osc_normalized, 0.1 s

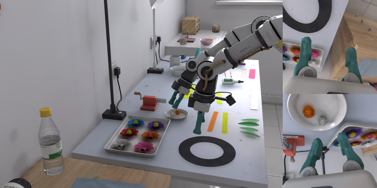R 619 -188 825, 42 27 -87, -55 83 0, 32. L 456 161 913, 11 0 -99, 0 100 0, 72. Camera 340 1081 1386, 30 -88 -37, -95 -31 -3

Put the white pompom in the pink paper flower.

[0.001, -0.010, -0.002, 0.000, 0.000, 0.000, 0.11, 0.000, 0.000, 0.000, 0.000, 0.000, 0.000, -1.00]
